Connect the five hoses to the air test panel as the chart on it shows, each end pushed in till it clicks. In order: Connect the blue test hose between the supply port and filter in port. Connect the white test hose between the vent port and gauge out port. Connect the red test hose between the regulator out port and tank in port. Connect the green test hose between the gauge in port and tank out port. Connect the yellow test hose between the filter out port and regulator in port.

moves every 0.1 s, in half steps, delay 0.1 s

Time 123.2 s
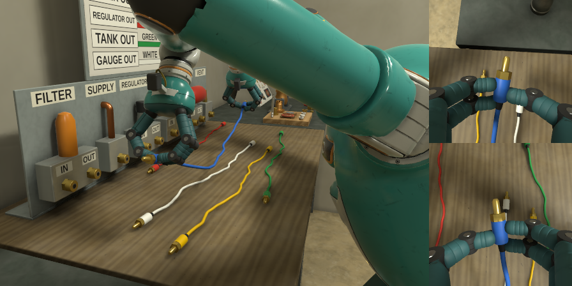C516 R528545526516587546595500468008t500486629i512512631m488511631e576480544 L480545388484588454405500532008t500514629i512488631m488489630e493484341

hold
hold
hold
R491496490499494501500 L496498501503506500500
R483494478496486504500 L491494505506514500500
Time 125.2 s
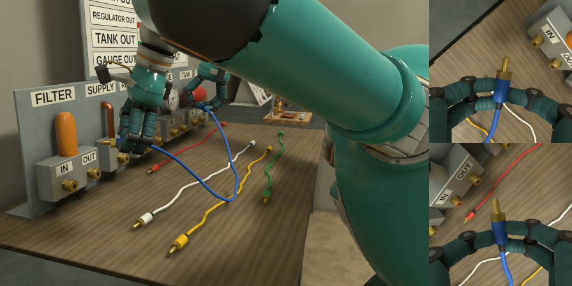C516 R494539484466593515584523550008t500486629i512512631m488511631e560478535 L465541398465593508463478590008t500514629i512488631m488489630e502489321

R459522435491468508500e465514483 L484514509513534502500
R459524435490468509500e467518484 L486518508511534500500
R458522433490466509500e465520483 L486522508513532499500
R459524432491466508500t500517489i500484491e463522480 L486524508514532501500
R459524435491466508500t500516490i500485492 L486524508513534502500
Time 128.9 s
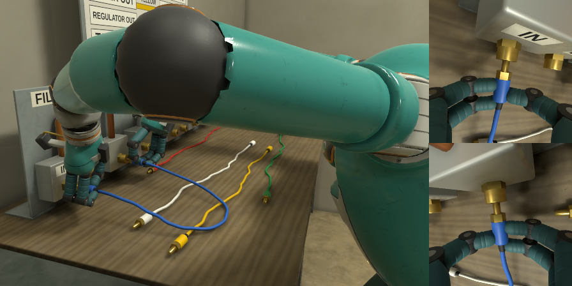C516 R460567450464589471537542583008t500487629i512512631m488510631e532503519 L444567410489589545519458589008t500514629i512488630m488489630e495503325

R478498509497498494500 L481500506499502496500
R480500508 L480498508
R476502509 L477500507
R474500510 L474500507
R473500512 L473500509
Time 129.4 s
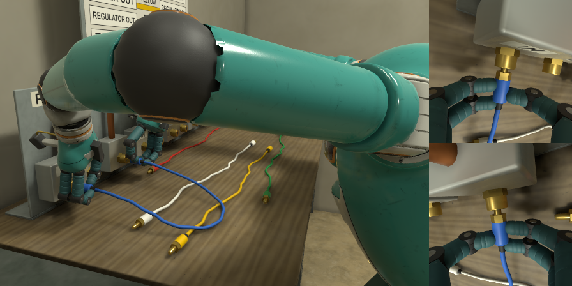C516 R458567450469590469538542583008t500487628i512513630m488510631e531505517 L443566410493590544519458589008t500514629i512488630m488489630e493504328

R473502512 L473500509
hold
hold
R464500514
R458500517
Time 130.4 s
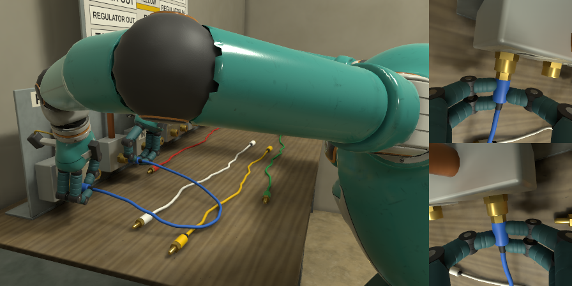C516 R457567451469590469538542582008t500487628i512513630m488511630e531505517 L442566411492590544519458589008t500514629i512488630m488489630e492504328

hold
hold
R493506501 L497506500
R494506500 L504506499
R497506500 L510506496
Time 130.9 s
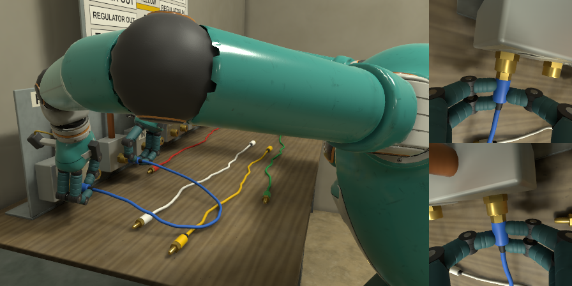C516 R457567451469590468538542582008t500487628i512513630m488511630e531505518 L442566411492590544519458589008t500514629i512488630m488489630e493504327

R500506500 L516504494
L516504494
R499506499501500499500
hold
hold
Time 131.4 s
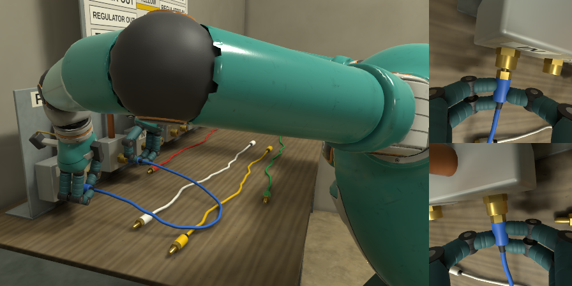C516 R457567451469590469538542583008t500487628i512512630m488511630e531505518 L443566410492590544519458589008t500514629i512489630m488490630e493503326

L506504497
L501504499
L499504499
L496504501
R500506497 L493504501
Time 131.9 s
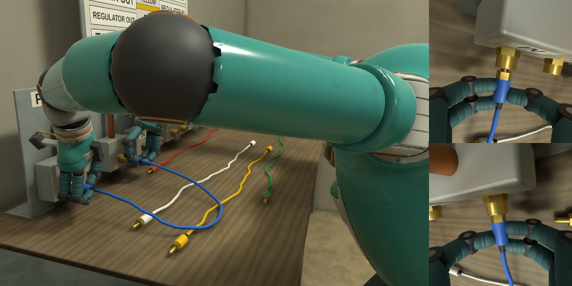C516 R457567451469590469538542583008t500487628i512512630m488511630e531505518 L443566410493590543519459589008t500514629i512489630m488490630e493504327

L489504502
L487504504
L484504504
hold
hold
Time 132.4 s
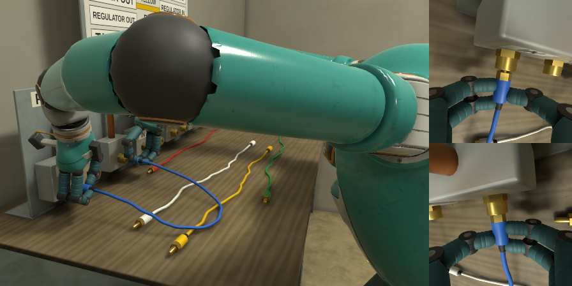C516 R457567451469590469538542583008t500487628i512512630m488511630e531505518 L442566411493590543519459589008t500514628i512489630m488489630e493504328

hold
L483504505
L476504506
L473504509
L468504510
R500506497 L467504508
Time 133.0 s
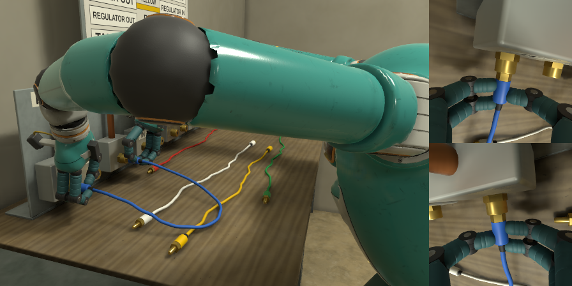C516 R457567451469590469538542583008t500487628i512512630m488511630e531505517 L442567411494590543519459589008t500514628i512489630m488489630e492504329

hold
hold
L480504505
L493504501
L504504496
L514504495
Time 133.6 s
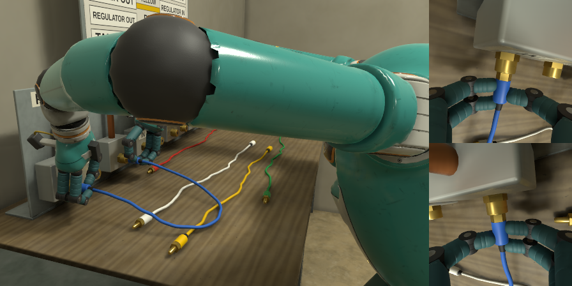C516 R457567451469590469538542583008t500487628i512512630m488511630e531505518 L442566411492590543519459589008t500514628i512489630m488490630e492504328

L514504495
L514504495
hold
hold
L506504497
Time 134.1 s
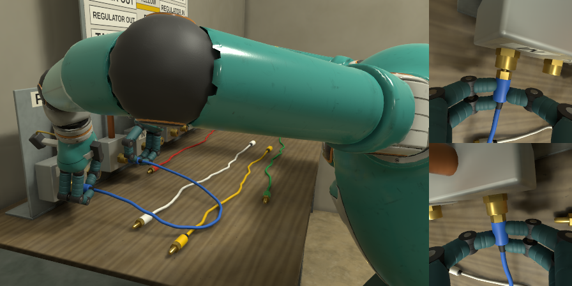C516 R457567451470590469538542583008t500487628i512512630m488511630e531505518 L443566410492590544519458589008t500514629i512489630m488490630e493504326

L501504499
L499504499
L496504501
L493504501
L490504501
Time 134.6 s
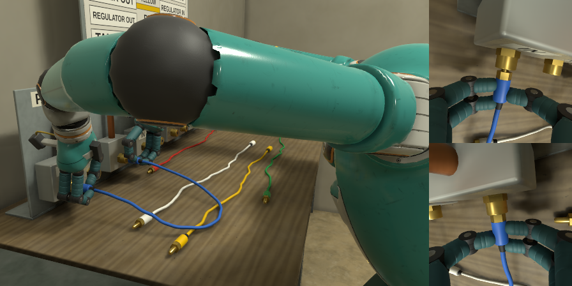C516 R457567451469590469538542583008t500487628i512512630m488511630e531505518 L443566410493590543519459589008t500514629i512489630m488489630e493504327

L489504502
L487504504
L486504502
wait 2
L480504505
L474504507
L473504509
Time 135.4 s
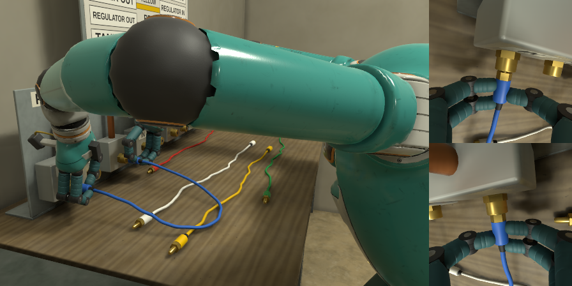C516 R457567451469590469538542583008t500487628i512512630m488511630e531505518 L442566411493590543519459589008t500514628i512489630m488489630e492505328

L468504510
L467504508
hold
hold
L480504505e500496503
L493502501e504492496
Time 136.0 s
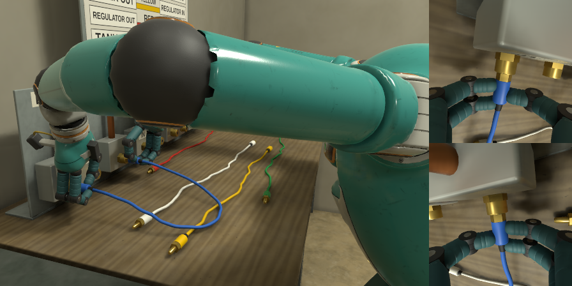C516 R457567451469590469538542583008t500487629i512512630m488510630e531505517 L442567411494590543519459589008t500514628i512489630m488489630e492505329

L504504496e506494492
L514504495
L514504495
L514504495
hold
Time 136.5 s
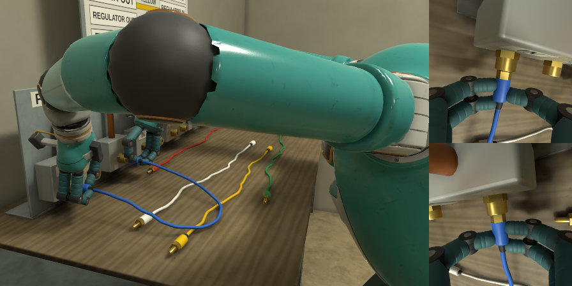C516 R457567451470590469538542583008t500487628i512512630m488511630e531505518 L442566410492590544519458589008t500514629i512489630m488490630e493503327

hold
L506504497
L501504499
L499504501
L496504501
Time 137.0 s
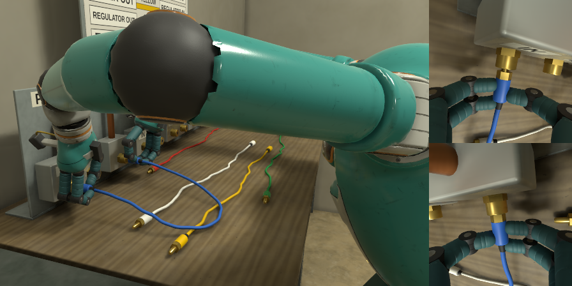C516 R457567451469590469538542583008t500487628i512512630m488511630e531505518 L443566410493590543519459589008t500514629i512489630m488490630e493503327

L493504501
L490504501
L489504502
L486504502
hold
hold
L487504504
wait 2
L480504505
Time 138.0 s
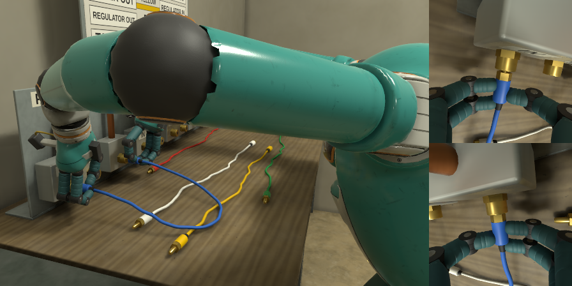C516 R457567451469590469538542583008t500487628i512512630m488511630e531505518 L442567411493590543519459589008t500514628i512489630m488489630e493504328

L476504506
L473504509
L468504510
hold
hold
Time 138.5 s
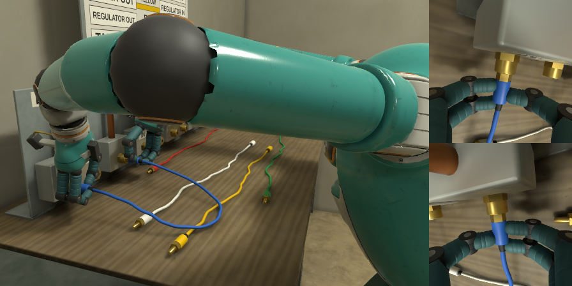C516 R457567451469590469538542583008t500487629i512512630m488511630e531505517 L442567411494590543519459589008t500514628i512489630m488489630e492504329

L481504503
L494502500
L504504496
L514504495
L516504494
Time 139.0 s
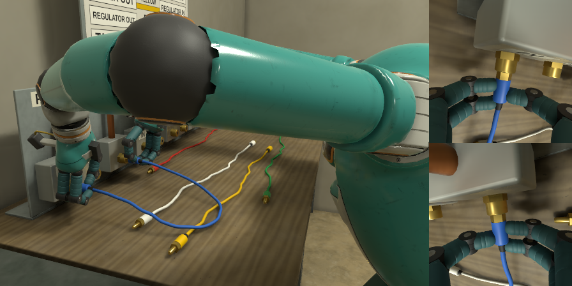C516 R457567451470590469538542583008t500487628i512512630m488511630e531505518 L442566411492590544519459589008t500514628i512489630m488490630e493504327

L514504495
hold
hold
L514504495
R501506499 L519504494
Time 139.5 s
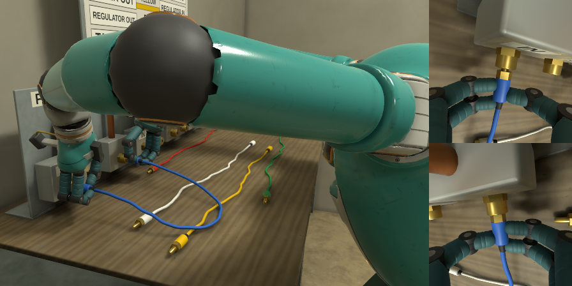C516 R457567451470590469538542583008t500487628i512512630m488511630e531505518 L444567410493590543519459589008t500514629i512489630m488489630e493504326

R503506497 L517502492
L513502493
R504506496 L510502496t500480486i500519489m500517489
L509500498t500483489i500516491m500514492
Lt500484490i500515492m500513492
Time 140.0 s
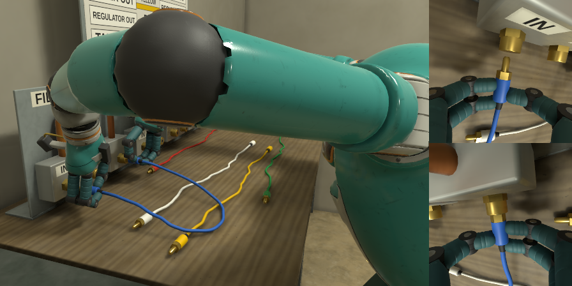C516 R457567451469590469538542583008t500487628i512512630m488511630e531505518 L447567409493590543519459589008t500514629i512488631m488489630e495503324

hold
L501500499
hold
L500500500501500501500
L497500503504498504500
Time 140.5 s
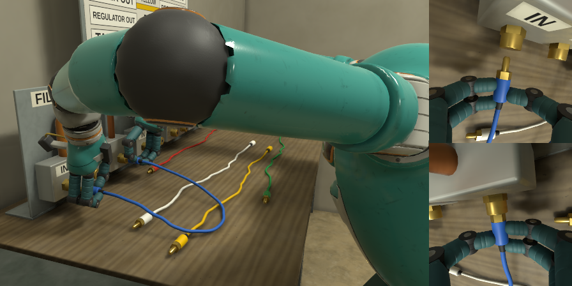C516 R457567451469590469538542583008t500487628i512512630m488511630e531505518 L447567409493590543519459589008t500514629i512488631m488489630e495503323

L494498503504496507500
L496498501503496506500
L496498501
L494500503
L491500502
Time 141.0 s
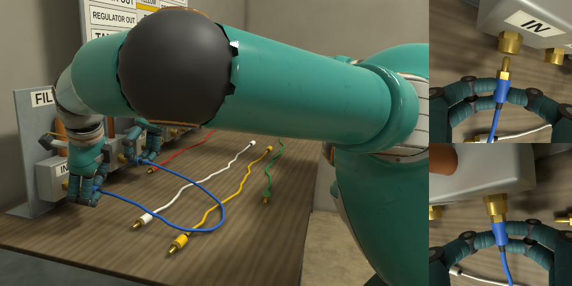C516 R457567451469590469538542583008t500487628i512512630m488511630e531505518 L446567409488588545518457589008t500514629i512488631m488489630e496503322

L490500504
L490500504
hold
Lt500482488i500517490m500515491
Lt500480487i500519489m500517490
Lt500478484i500520487m500518488
L496500501
L490498501499502499500i500520488
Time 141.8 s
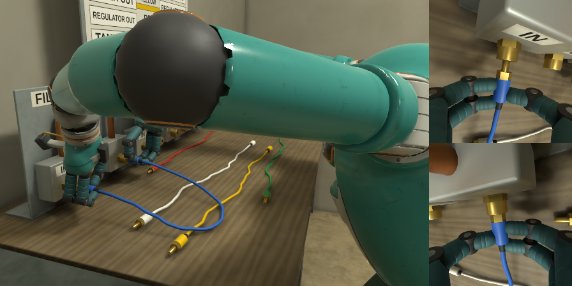C516 R457567451469590469538542583008t500487628i512512630m488511630e531505518 L445567410488588545518457589008t500514629i512488631m488489630e495504324

L484498504497504494500
L480496505
L483498505500502494500
L480498505
L477498507500500500500e492498515
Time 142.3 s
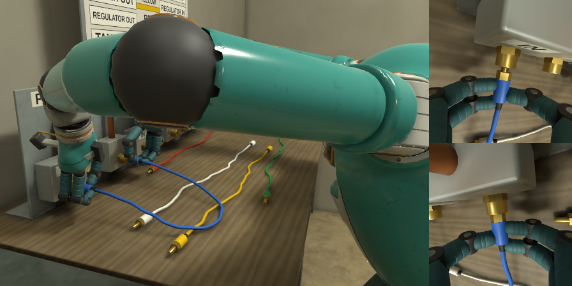C516 R457567451469590469538542583008t500487628i512512630m488511630e531505518 L443566410493589544519458589008t500514629i512488631m488489630e493504326

L474498507e491492519
L474498507e491498517
L480500505
hold
R504506496
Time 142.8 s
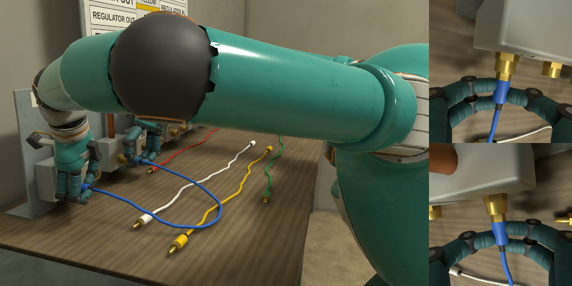C516 R457567451469590469538542583008t500487628i512512630m488510630e531505518 L442566411494590544519458589008t500514628i512488630m488489630e492504328

hold
L481500506
L487500504
L493500501
L500500500
L504500499
L504500499
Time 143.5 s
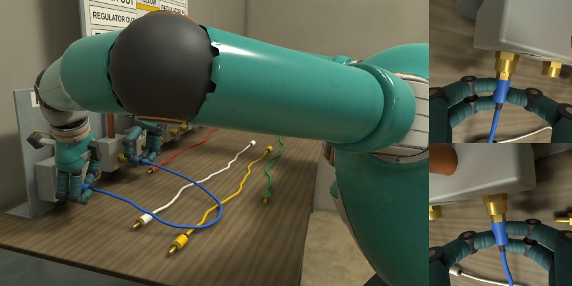C516 R457567451469590469538542583008t500487628i512512630m488511630e531505518 L442566411493589544519458589008t500514629i512488631m488490630e493504327

L504500499t500481488i500518490m500516491
Lt500482488i500517490m500515491
Lt500480486i500519489m500517490
Rt500521486m500482489 Lm500517489
R506504497t500514491i500487493m500488493 Lt500486490i500512492m500511493
Rt500501498i500500498m500502498 L506498497t500499498i500499497m500498498
Rt500490502i500510500m500511500 Lt500509500i500490499m500489500
R506502497t500488503i500511501m500513500 L504496496t500511501i500488500m500487500
R504498499t500488503i500511501m500512500 Lt500511502i500488501m500488501
R504494502t500495499i500505500m500506500 L503494497t500505501i500495501m500494501
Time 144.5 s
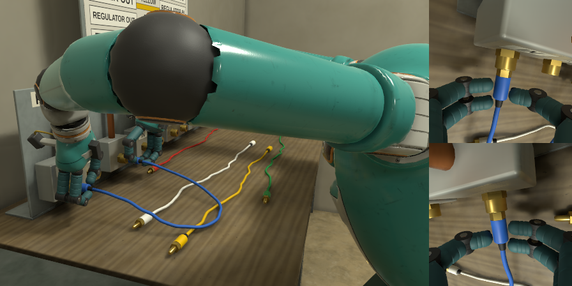C516 R458567450470590469538541583025t500478631i512520630m488520631e531505518 L443565410493589544519458589025t500522629i512480630m488480630e493503326

R514484503t500500499m500501500 L509486492t500501500m500499500
R527470508i500499500 L516474482
R539464516501506499500t500501500 L526468478499496501500t500499500
R550466525503512497500 L534466477497492500500t500499500
R562470538507520496500 L533470480493484501500
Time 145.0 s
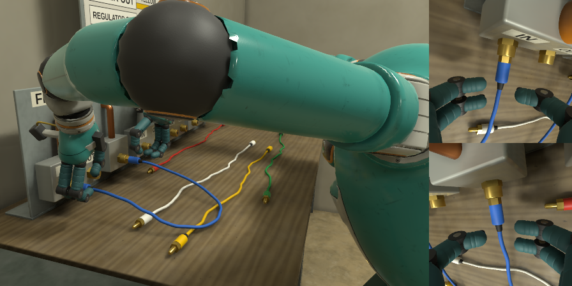C516 R465560453469591471541540582030t500476630i512523630m488523630e537499524 L447560406492590543517458589031t500525630i512477631m488477631e498500321

R573472550510530493500 L535474485489476502500
R580472557510534493500e555452536 L540476485487472501500
R581472559510534493500e558454534 L545476484487470501500
R575476558512532492500e555462531 L543484485487470504500
R570484558512532492500 L539492486487470504500
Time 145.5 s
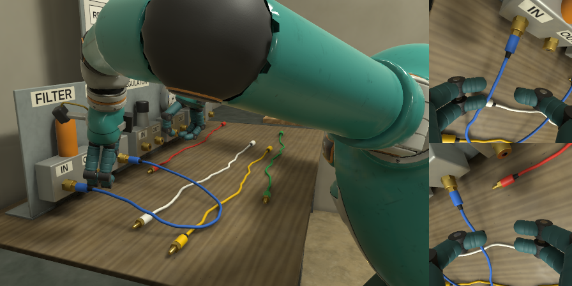C516 R485553468468594488564531570030t500476630i512523631m488523630e552487534 L458553401481593531495468595030t500524630i512477631m488477631e503496316

R556494555512532492500 L527498488487470501500
R542504551512532492500 L519500494487470501500
R537506553512534492500 L514502495487470501500
R539508554512534492500 L513504496486470502500e486486523
R540510553512534492500 L514506498487470504500e485486528
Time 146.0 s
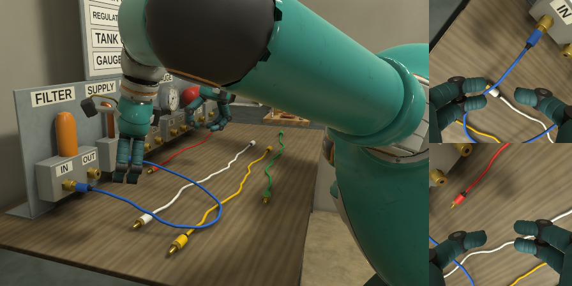C516 R498552483473596506583521551030t500476630i512523631m488523630e559484538 L464552398473595514471478593030t500524630i512477631m488477631e502494318

R540510556512534492500 L516508496487470504500e485488528
R540510556512534492500 L514510495487470501500
R539510554512534492500e519496509 L513508496487470501500
R539510554513534493500e518496508 L513510496487470504500
R539508557513536493500e519498509 L514510495487472504500
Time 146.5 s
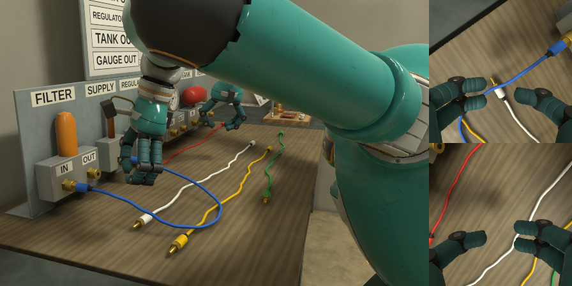C516 R509555498484596524597510523030t500476630i512523631m488523630e565484541 L468554397470595494446488583030t500524630i512477631m488477631e498491326

R539510557512534492500 L514510495487472501500
R539510554512534492500 L513510496487470501500
R540512556513534493500 L513510496487470504500
R539510557513534493500 L513510496487470504500
R539510557510534493500 L513510496489472502500
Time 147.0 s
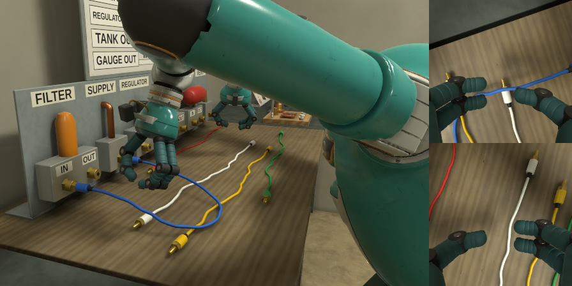C516 R520557514500593538600503491030t500476630i512523631m488523630e570485545 L471557395472592475425495566030t500524630i512477631m488477631e493490336

R535508552510532493500 L513508496489474502500
R532508547510528493500 L510508496490476501500
R527508538509524495500e514502506 L507508496492480500500
R520506528507518496500 L507506496493486501500
R513502520506512497500 L504504499496490501500
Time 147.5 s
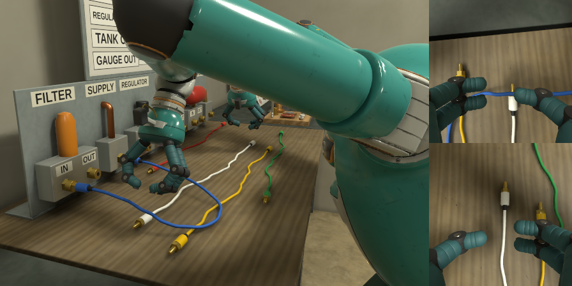C516 R530560529518588544592500462030t500476630i512523631m488523630e576488548 L475560393479588459411500545030t500524630i512477631m488477631e489490345

R508502512 L501502499497494500500
R503500503500502500500
hold
hold
R502510509494500503500
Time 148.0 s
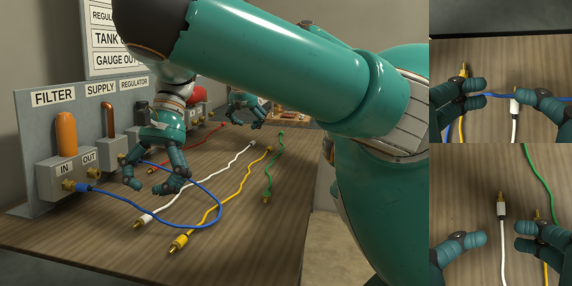C516 R532560531521587544591500458030t500476630i512523631m488523630e577488549 L475560393480588456409500542030t500524630i512477631m488477631e489490346

R506520516488500505500
R512526522486500508500
R514530525481498509500
R516534529480498510500
R516538529478498512500
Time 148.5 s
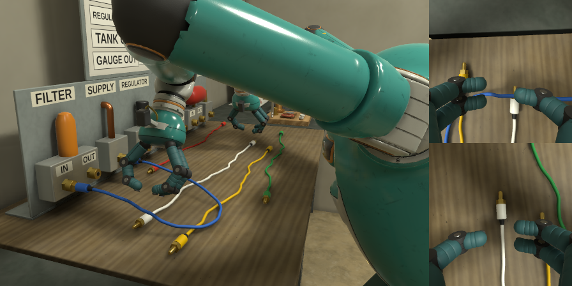C516 R534567536515593532591500458030t500476630i512523631m488523630e590494554 L475560393480588456409500542030t500524630i512477631m488477631e489490346

R513538523481500509500
R508536517487500507500
R504534510 L500500500
R501532504
R500526500
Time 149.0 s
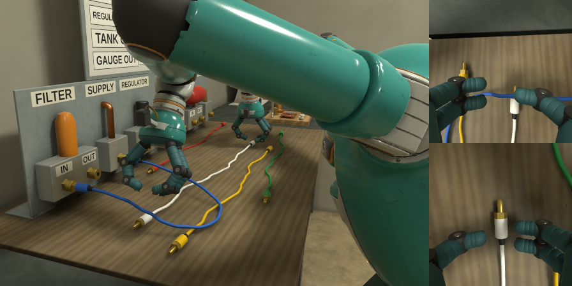C516 R536577541509597521591500459030t500476630i512523631m488523630e597498555 L475560393480588456409500542030t500524630i512477631m488477631e489490346

R500520500
R500510500
hold
R500504500m500501502
hold
Rt500504500i500496500m500498502
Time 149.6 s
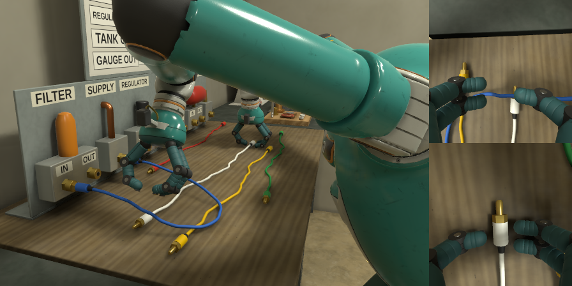C516 R537580541509597520591500459030t500476630i512523631m488522629e596498555 L475560393480588456409500542030t500524630i512477631m488477631e489490346

Rt500505500i500495500m500497502
Ri500495500
Rt500504500i500495500m500497502
Ri500495500m500497502
Rt500503500i500495500m500497502
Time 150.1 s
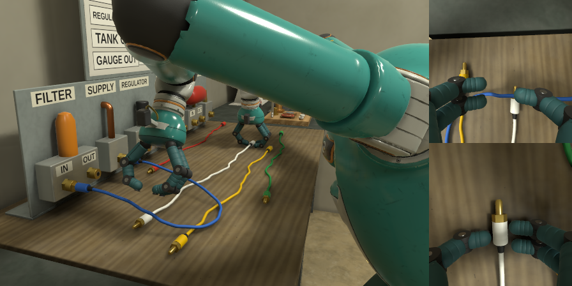C516 R537580540509597520591500459019t500482630i512516631m488519629e596498555 L475560393480588456409500542030t500524630i512477631m488477631e489490346

Rt500503500i500495500m500497502
Rt500503500i500495500m500497502
Rt500499500i500501500m500496502
Rt500498499i500501499
Rm500496501
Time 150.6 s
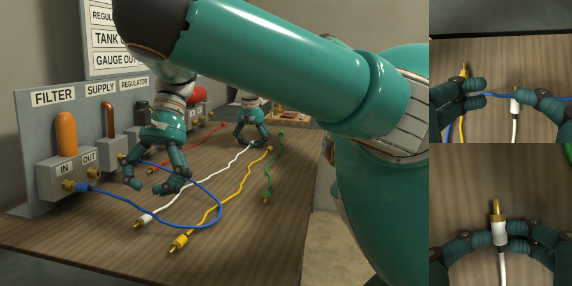C516 R537580540509597520591500459015t500482630i512514631m488514629e596498555 L475560393480588456409500542030t500524630i512477631m488477631e489490346

Rm500496501
hold
Rm500497501
Rm500497501
Rt500505498i500498499m500499500
Rt500514493i500491496m500493497
